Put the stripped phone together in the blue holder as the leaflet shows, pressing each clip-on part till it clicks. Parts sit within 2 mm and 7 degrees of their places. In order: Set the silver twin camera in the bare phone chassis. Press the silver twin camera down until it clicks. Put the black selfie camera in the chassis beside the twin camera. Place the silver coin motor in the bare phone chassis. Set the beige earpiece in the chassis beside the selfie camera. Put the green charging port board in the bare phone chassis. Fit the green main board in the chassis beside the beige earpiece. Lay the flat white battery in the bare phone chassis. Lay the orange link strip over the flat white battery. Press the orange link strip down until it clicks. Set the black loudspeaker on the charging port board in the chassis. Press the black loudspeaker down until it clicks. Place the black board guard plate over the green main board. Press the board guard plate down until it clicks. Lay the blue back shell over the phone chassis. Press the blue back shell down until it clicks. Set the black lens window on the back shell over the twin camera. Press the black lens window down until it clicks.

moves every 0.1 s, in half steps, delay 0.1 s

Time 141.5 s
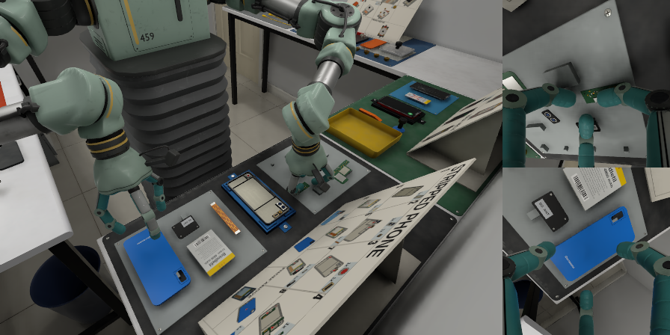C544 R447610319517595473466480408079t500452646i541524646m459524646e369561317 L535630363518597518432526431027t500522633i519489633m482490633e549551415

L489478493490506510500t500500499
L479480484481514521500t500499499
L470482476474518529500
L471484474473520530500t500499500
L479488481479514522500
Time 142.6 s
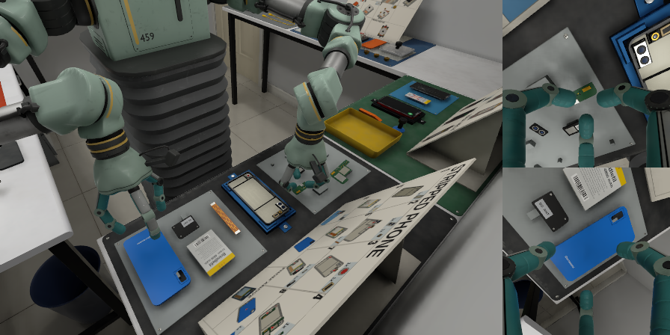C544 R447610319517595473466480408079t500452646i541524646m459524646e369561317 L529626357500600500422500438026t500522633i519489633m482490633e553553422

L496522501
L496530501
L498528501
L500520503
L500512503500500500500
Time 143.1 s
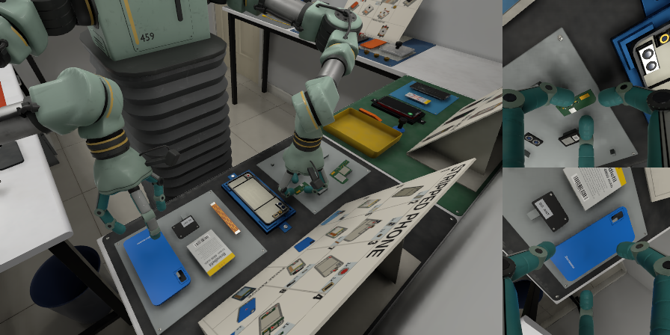C544 R447610319517595473466480408079t500452646i541524646m459524646e369561317 L528631357500600500422500438030t500524633i520488633m480489633e552556422

hold
L500502503
hold
hold
hold
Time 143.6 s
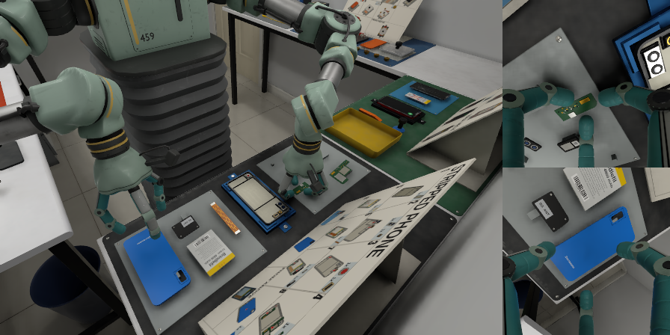C544 R447610319517595473466480408079t500452646i541524646m459524646e369561317 L529632357500600500422500438031t500524633i520488633m480489633e552557421

Lt500495500i496502500m504502500
Lt500494500i495503500m505503500
Lt500495500i495503500
Lt500496500i495503500m505503500
Lt500496499i499500499m501500499
Lt500501499i498501498m502501498
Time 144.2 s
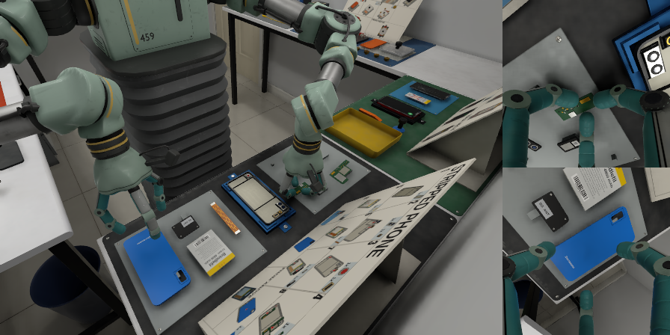C544 R447610319517595473466480408079t500452646i541524646m459524646e369561317 L529632357500600500422500438020t500517633i516491634m484491634e552557421

Lt500500498i496502497m504502497
hold
hold
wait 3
L500492503
L500486503
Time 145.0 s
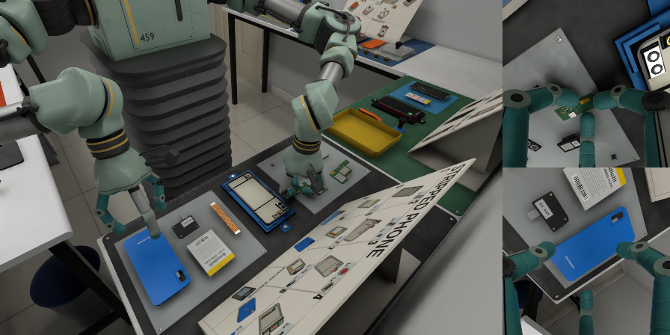C544 R447610319517595473466480408079t500452646i541524646m459524646e369561317 L529632357500600500422500438020t500517632i516492633m484492633e552557421

L500476503
L498470504497500500500
L484466505488500495500
L465464508474500490500
L429472511467500488500e508514519
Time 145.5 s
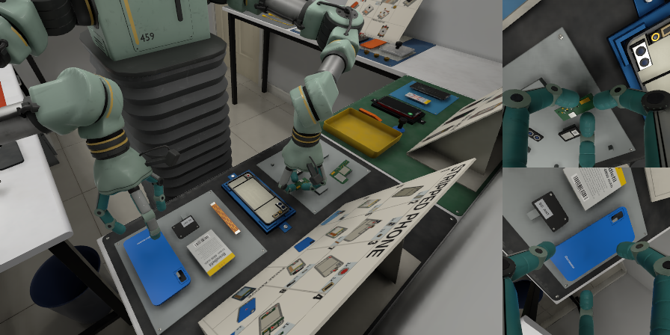C544 R447610319517595473466480408079t500452646i541524646m459524646e369561317 L527627357502600496422499438020t500517632i516492633m484492633e553555422

L399480513468500493500e495526504
L375486515480500498500
L367486511490502503500
L365488509506502508500
L374494507519500510500
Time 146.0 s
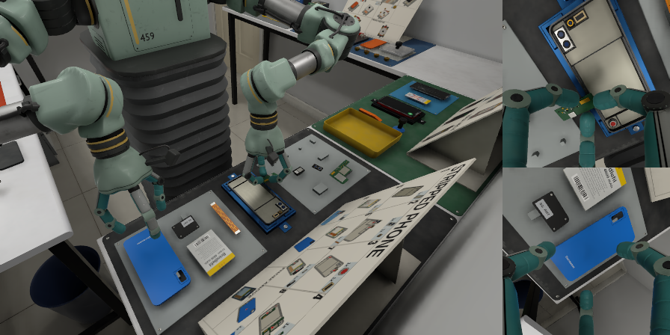C544 R447610319517595473466480408079t500452646i541524646m459524646e369561317 L505623358505598480421491439020t500517632i516492633m484492633e551558421

L400500507530500509500
L430504506535500508500
L463502505527500504500
L484500503
hold
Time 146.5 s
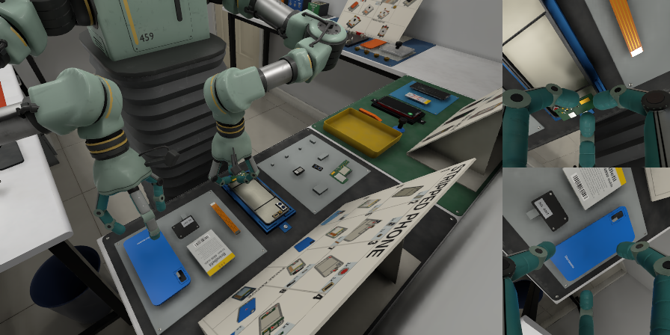C544 R447610318517595473466481408079t500452646i541524646m459524646e369561317 L487624359500600499422500438020t500517632i516492633m484492633e540558407

hold
hold
hold
L501506502
L501514502
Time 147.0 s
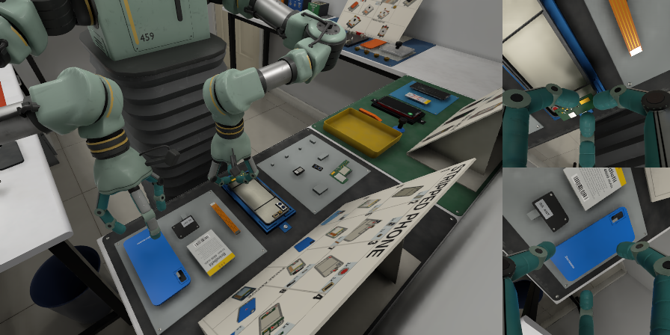C544 R447610319517595473466480408079t500452646i541524646m459524646e369561317 L487624360500600500422500438020t500517632i516492633m484492633e539558406

L501518502
L501516502
hold
L500504503
hold
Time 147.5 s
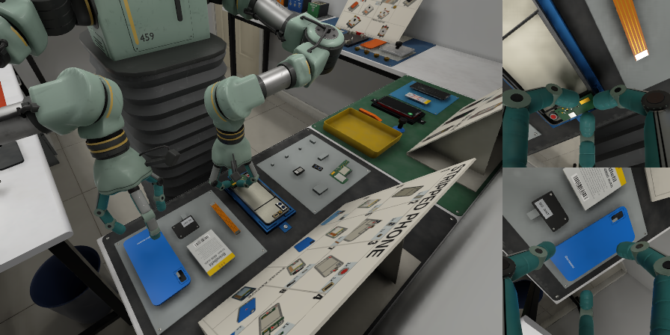C544 R447610319517595473466480408079t500452646i541524646m459524646e369561317 L487627359500600500422500438020t500517632i516492633m484492633e539560406

hold
hold
Li497501499m503500499
Li499500500m501500500
Lt500501500i501500500m499500500
Lt500503500i502499500m498499500
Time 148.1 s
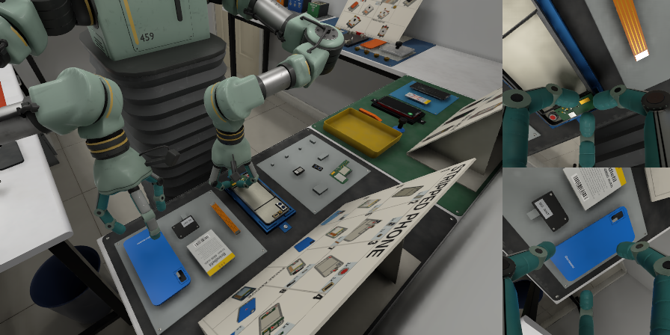C544 R447610319517595473466480408079t500452646i541524646m459524646e369561317 L487628359500600500422500438020t500517632i516492633m484492633e539560406

Lt500504500i503498500m496498500
Li503498500m497498500
Lt500502501i502498500m498498500
hold
Lm500499500
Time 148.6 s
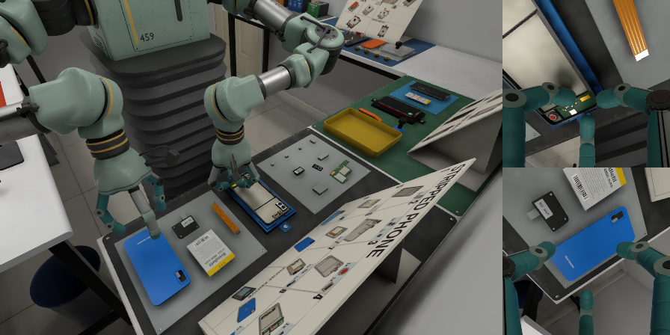C544 R447610319517595473466480408079t500452646i541524646m459524646e369561317 L487628359500600500422500438029t500522633i520489633m480489633e539560406

Li499499499
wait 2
L500494503t500508500i507496500m494496499
L500488503
L500482503m495497500
L503478503499500498500
L515476506490500498500
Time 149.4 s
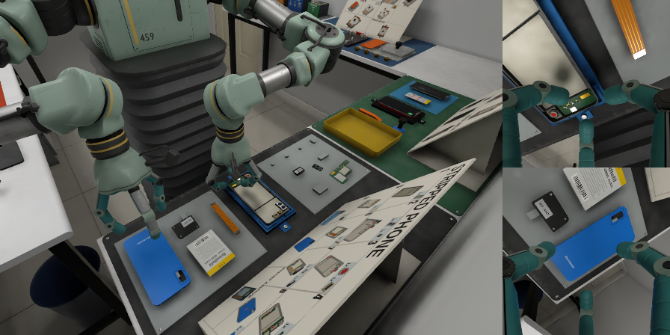C544 R447610319517595473466480408079t500452646i541524646m459524646e369561317 L487626359500600500422500438043t500530633i525485633m475486632e539559406

L532478510482500494500
L562482516477500491500
L592484521476500489500e561492571
L614486523477500488500
L623488524478500489500
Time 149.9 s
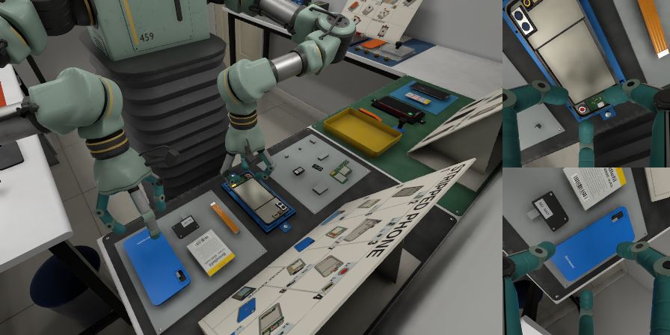C544 R447610319518595473466481408079t500452646i541524646m459524646e369561317 L499622361506599487422496438043t500530633i526485633m474485633e546556413

L626492524483500488500
L626494524487500487500
L627498523498500488500
L627500523510500490500
L629502521519498492500
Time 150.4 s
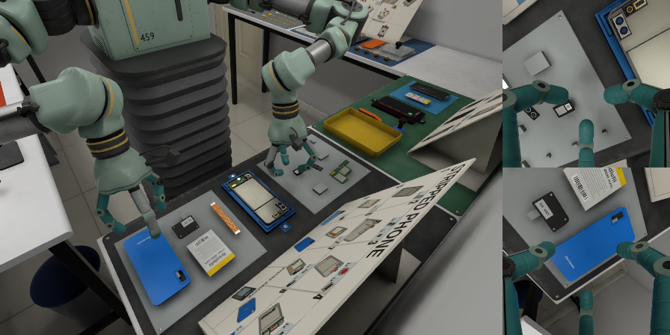C544 R447610319517595473466480408079t500452646i541524646m459524646e369561317 L526621365514597478421497438043t500530633i526485633m474485633e559553433

L627504520525498493500
L623508518531498493500
L616510516536498494500
L593512512540496495500
L566512508540496495500
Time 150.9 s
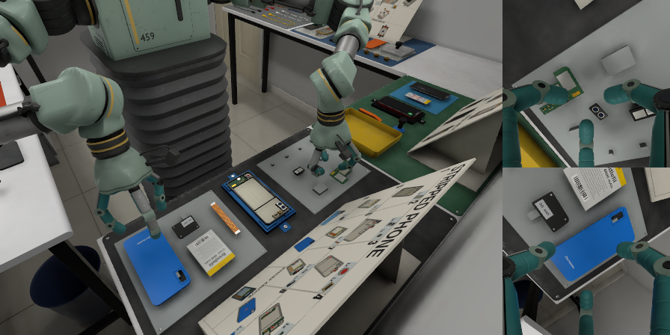C544 R447610319517595473466480408079t500452646i541524646m459524646e369561317 L553624370519598499422514439043t500530633i526485633m474485633e561547437

L532508505529496497500
L513502503516498497500
hold
hold
hold
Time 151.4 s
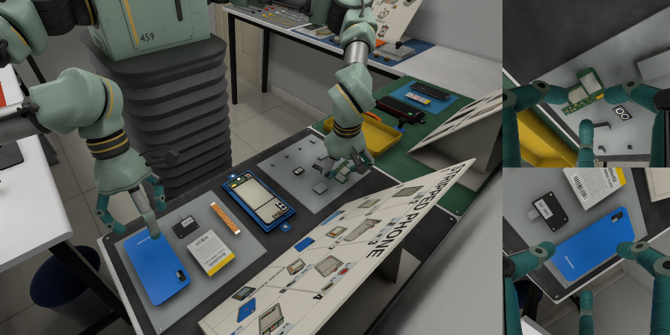C544 R447610319517595473466480408079t500452646i541524646m459524646e369561317 L559625371520597516424525441043t500530633i526485633m474485633e558545428

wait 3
L498498501
L498498501
hold
hold
L498508501
L497518503
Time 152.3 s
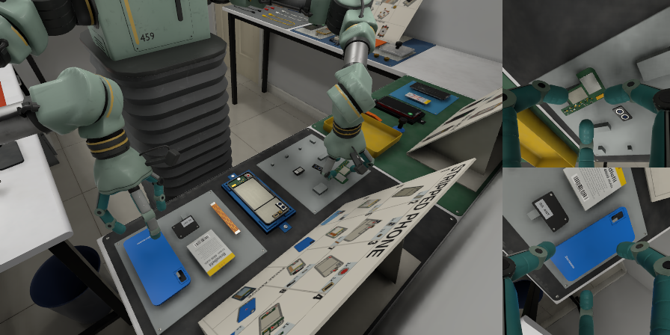C544 R447610319517595473466480408079t500452646i541524646m459524646e369561317 L559625371520597515424525440043t500530633i526485633m474485633e558545428

L497524503
L500522503
L500516503
L500512503
hold
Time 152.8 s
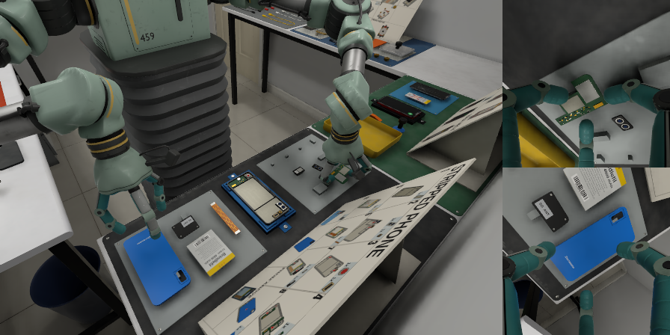C544 R447610319517595473466480408079t500452646i541524646m459524646e369561317 L559630371520597516424525440043t500530633i526485633m474485633e557548427

hold
hold
Lt500494500i496503500m505502500
hold
Lt500495500i496503500m505503500
Lt500497500i499500500m500501500
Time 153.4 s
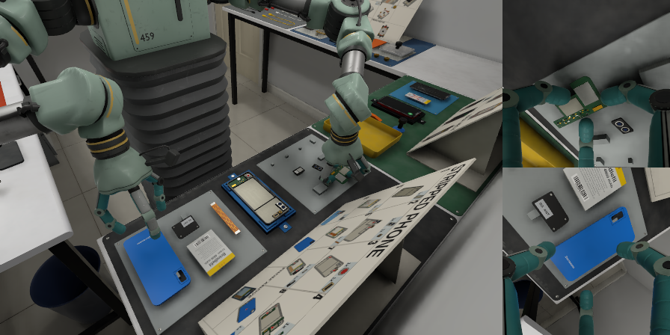C544 R447610319517595473466480408079t500452646i541524646m459524646e369561317 L559631370520597515424525440036t500525632i524487633m477487633e557549427

Lt500500499i497501498m503502498
Lt500499498i494502497m506503496
Lt500499499i494503497m506503497
hold
Li495502498m505501498
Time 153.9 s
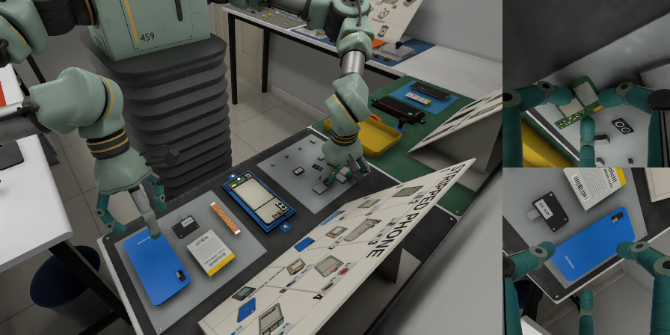C544 R447610319517595473466480408079t500452646i541524646m459524646e369561317 L559631371520597515424525440033t500523631i523488632m478489632e557549427

Lt500500501m504500499
Lt500501501i496501499
hold
Lt500501500
L498492501i496501498
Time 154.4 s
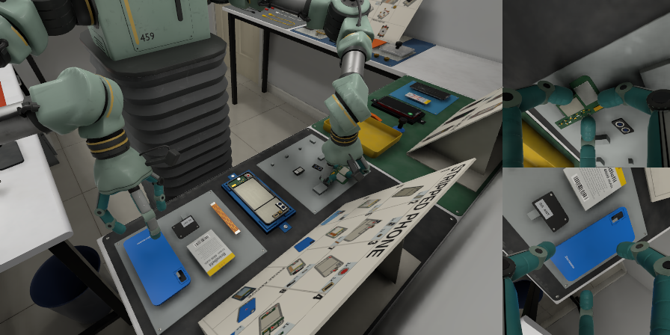C544 R447610319517595473466480408079t500452646i541524646m459524646e369561317 L559631371520597515424525440032t500523632i523488633m478490632e557549427

L498486501
L498478501
L497472503498502501500t500499500i495501498m505500498
L489472499486502501500
L477472491470504501500i494502498m506501498
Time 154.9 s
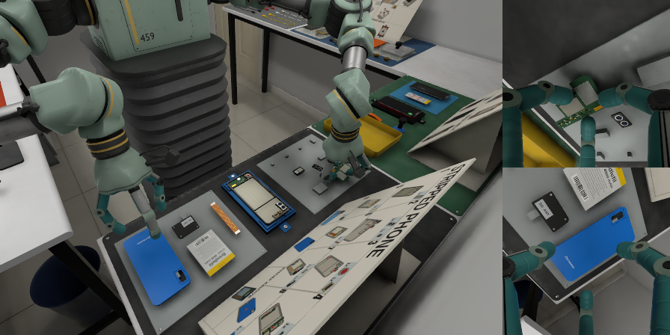C544 R447610319517595473466480408079t500452646i541524646m459524646e369561317 L559628370520597515423525441032t500523631i523488633m478490632e557547427

L454476478460502502500e519518549
L434480466458504503500
L416482455461502503500i494501497
L410484447465502505500
L406486445471502506500
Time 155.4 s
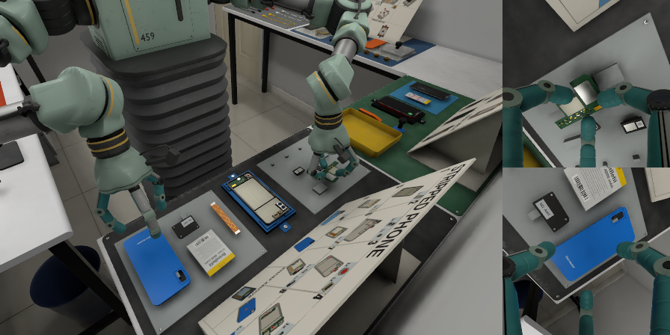C544 R447610319517595473466480408079t500452646i541524646m459524646e369561317 L547623363519597488422507438032t500522631i523489633m478490632e560549435

L406488445477502506500
L406492445488502507500
L406494445498502510500
L406496442509500511500
L408500441516500513500
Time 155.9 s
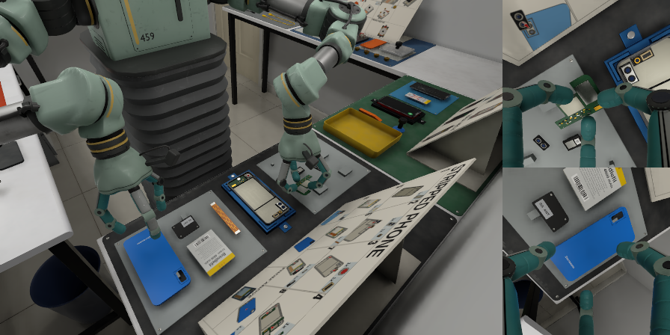C544 R447610319517595473466480408079t500452646i541524646m459524646e369561317 L527622350513596477421496439032t500522632i523489633m478490632e555553426

L409502443521500514500
L416504448524500514500
L433506456527500514500
L455508470527500514500
L475506485519500510500
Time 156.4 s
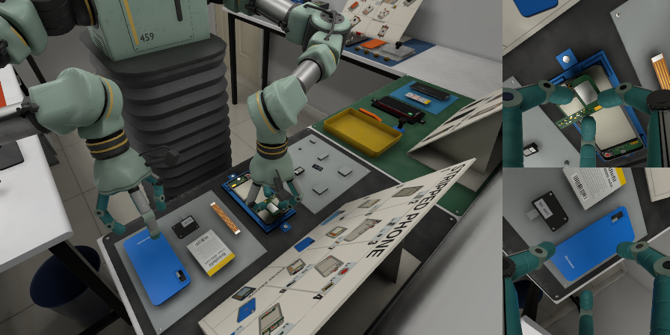C544 R447610318517595473466480408079t500452646i541524646m459524646e369561317 L509623339503600494421499438032t500522632i523489633m478490632e541553406

hold
hold
hold
hold
hold
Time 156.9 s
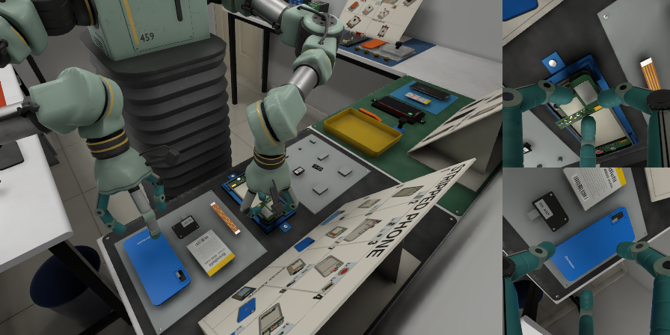C544 R447610319517595473466480408079t500452646i541524646m459524646e369561317 L507624337500600500421500438032t500522632i523489633m478490632e535553401

hold
hold
L501498504
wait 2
L501496504
L501498504
L502506506500504500500
L501514507500506500500
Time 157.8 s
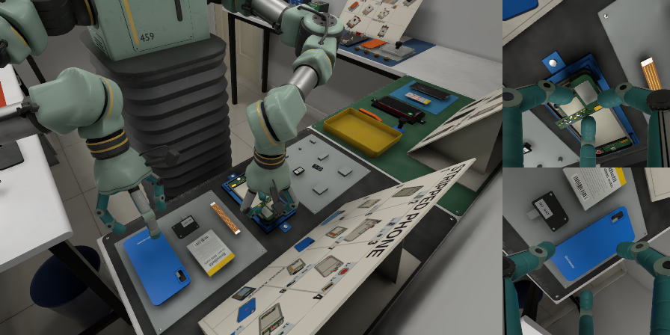C544 R447610319517595473466480408079t500452646i541524646m459524646e369561317 L507624338500600500421500438032t500522632i523489633m478490632e536553401

L501518507
L501514504
hold
L500502503
L500500503
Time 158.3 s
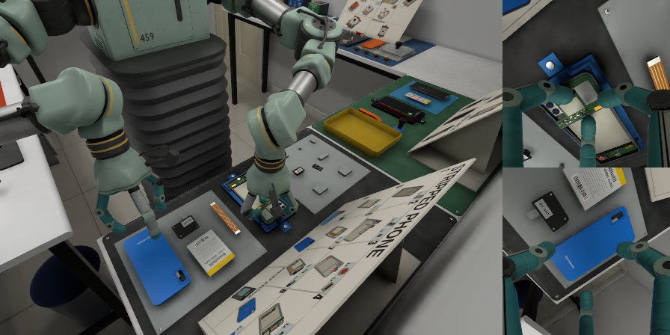C544 R447610319517595473466480408079t500452646i541524646m459524646e369561317 L507628338500600500420500440032t500522632i523489633m478490632e535555401

hold
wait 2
Lm505500498
Lt500502500i496500498m503499499
Lt500505501i500498499m499496500
Lt500506501i502497499m497495500
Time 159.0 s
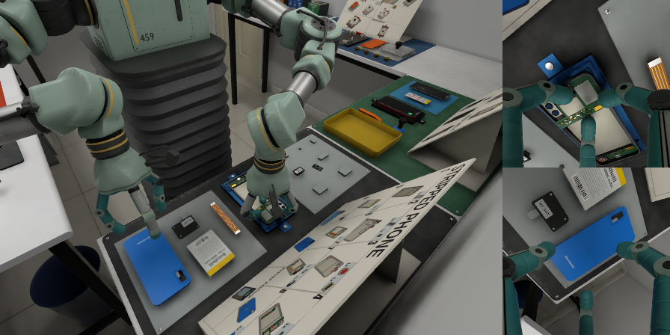C544 R447610319517595473466480408079t500452646i541524646m459524646e369561317 L507628338500600500420500440033t500524632i523489633m478490632e535555401

Li502497500m497496500
hold
hold
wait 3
L501490504
L501486502499500498500
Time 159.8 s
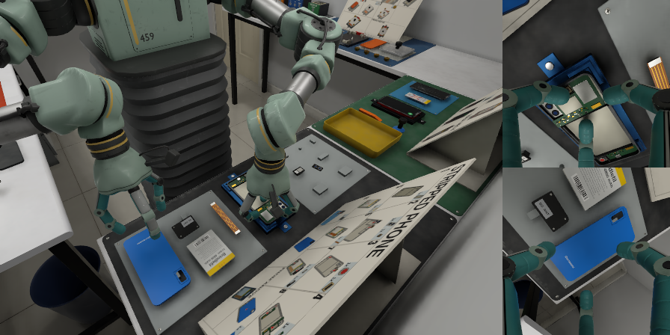C544 R447610319517595473466480408079t500452646i541524646m459524646e369561317 L507628338500600500420500440042t500529633i525485633m475485633e535555401

L506484498492500499500
L511488494483500498500
L515492490475500497500e523516525
L517494489475500497500e522522526
L512500493
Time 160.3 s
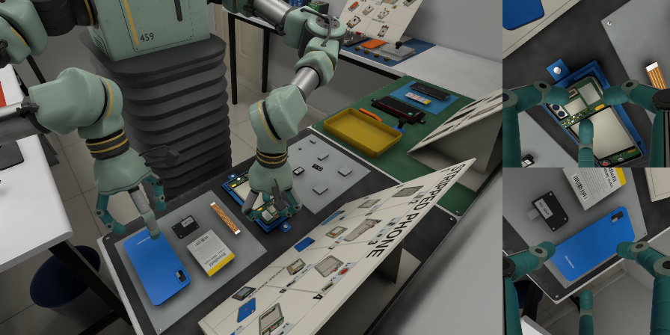C544 R447610319517595473466480408079t500452646i541524646m459524646e369561317 L509626336501600490420495441042t500529633i525485633m475485633e538555404

L506506498492500499500
L500508500
L498506501
L500506503
L501504504
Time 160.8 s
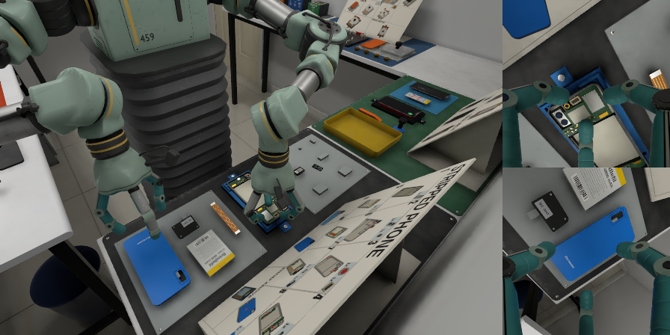C544 R447610318518595473466480408079t500452646i541524646m459524646e369561317 L510627335502599485420492441042t500529633i525485633m475485632e540558406

L501504504m500500501
L500504503m499500501
L496502501
L493502498m499500502
Lm498500502
hold
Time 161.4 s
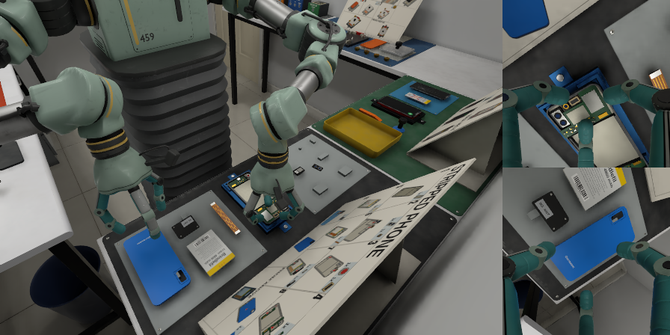C544 R447610319517595473466480408079t500452646i541524646m459524646e369561317 L509627335502599485420493441041t500529633i525485633m476486631e539558406

L497498503m497500503
L497494503
L498490504
L500486503m497499502
L500486503
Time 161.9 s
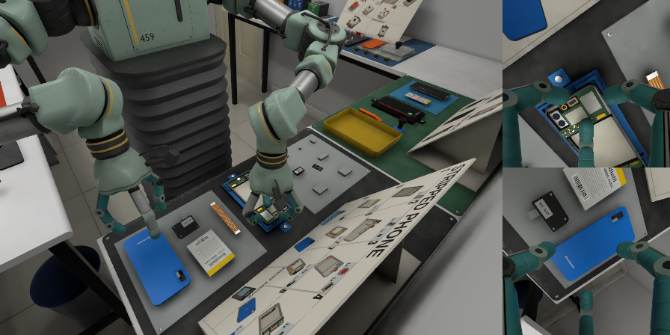C544 R447610319517595473466480408079t500452646i541524646m459524646e369561317 L509627334502599485420493441041t500529633i525485633m475486633e539558406

Lm500500499
Lm501500499
Lm501500499
Lm501500499
hold
L504498505
L506498508
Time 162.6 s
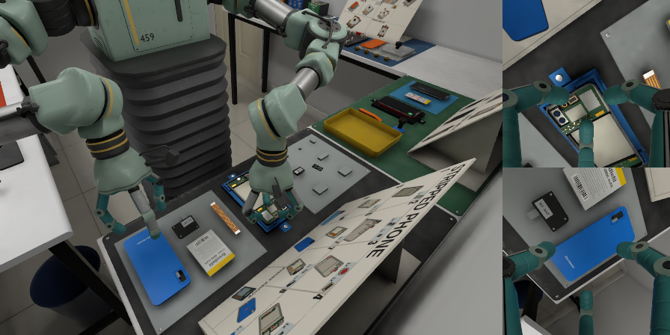C544 R447610319517595473466480408079t500452646i541524646m459524646e369561317 L509626334502599485420492441042t500529633i525485633m475486633e539557406

L508500506
L505506506
L504508505
L501508504
L500506503
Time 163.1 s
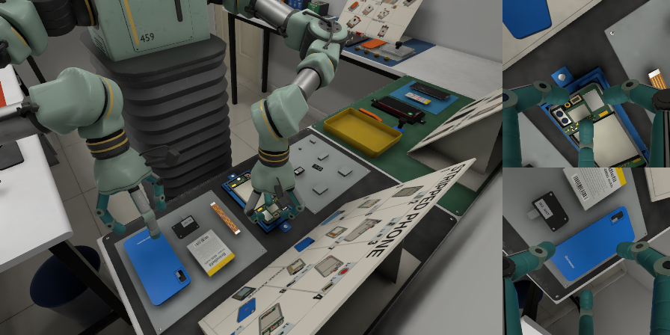C544 R447610319517595473466480408079t500452646i541524646m459524646e369561317 L510627335502599485420492441042t500529633i525485633m475486633e540558406

L500504503
L500504503
L500504503
L497504503
L493502501m499499502
L493502501m498499503
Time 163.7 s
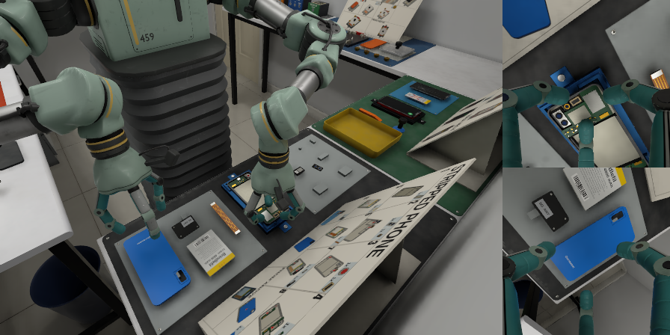C544 R447610319517595473466480408079t500452646i541524646m459524646e369561317 L510627335502599485420493441041t500529633i525485633m476486631e539558406

hold
L496500501m497500503
L498498501m496500503
L498494501
L500488503
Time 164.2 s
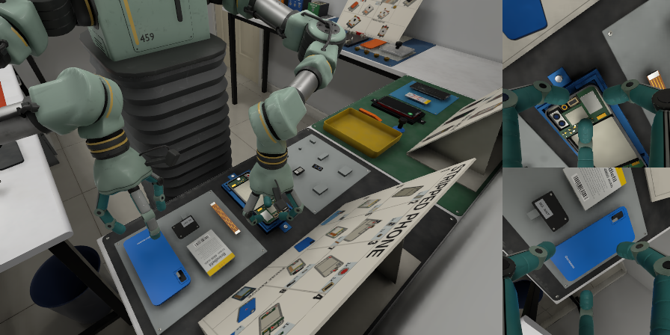C544 R447610319517595473466480408079t500452646i541524646m459524646e369561317 L509627334502599485420493441041t500529633i525485633m477486632e539558406

L498486504m496499502
hold
Lm501500499
hold
hold
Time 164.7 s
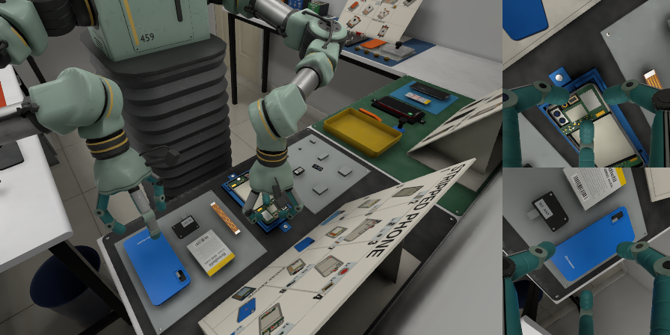C544 R447610319517595473466480408079t500452646i541524646m459524646e369561317 L509626334502599485420492441043t500529633i525485633m473485634e539557406

Lm501500499
Lm501500499
L504496505
L508498506
L508502506
L504508505
L503508503
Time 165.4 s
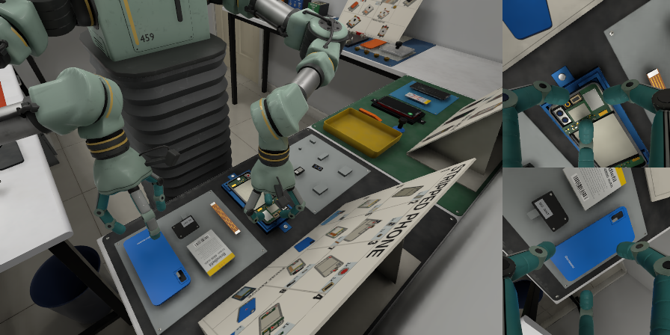C544 R447610319517595473466480408079t500452646i541524646m459524646e369561317 L510626335502599485420492441042t500529633i525485633m475485633e540557406

L500506503
L500504503
L498504504
hold
hold
L496502501m499500502
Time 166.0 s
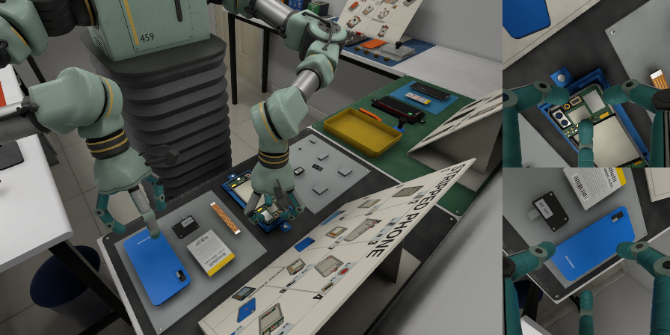C544 R447610319517595473466480408079t500452646i541524646m459524646e369561317 L510627335502599485420492441041t500529633i525485633m476486631e540558406

L493502501m498500502
hold
L496502501m497500503
L498500501
L498496501
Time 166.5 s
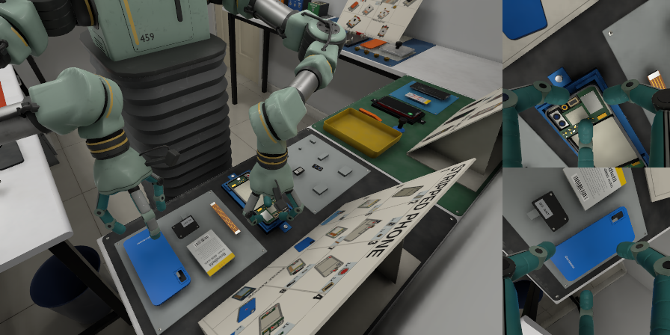C544 R447610319517595473466480408079t500452646i541524646m459524646e369561317 L509627334502599485420493441041t500529633i525485633m477486632e539558406

L500490503m496500503
L498486504
hold
L500490503m500499499
Lm502500498
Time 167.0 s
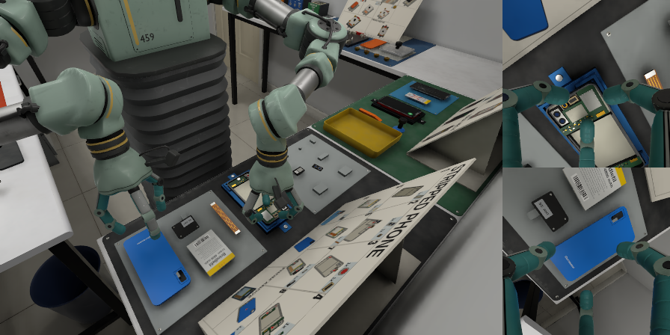C544 R447610318517595473466480408079t500452646i541524646m459524646e369561317 L509626334502599485420492441043t500529633i525485633m473486635e539557406

hold
Lm501500499
hold
L499498506501494502500
L500498510503484503500
L501496517507474505500
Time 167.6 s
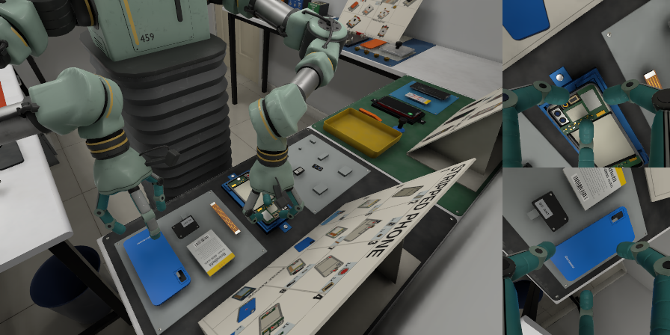C544 R447610319517595473466480408079t500452646i541524646m459524646e369561317 L509626334502599485421492439042t500529633i525485633m475486633e539557406

L506496526508466506500
L508496535512462508500
L510496541512460508500
L509496542512460508500
L507496541512460508500
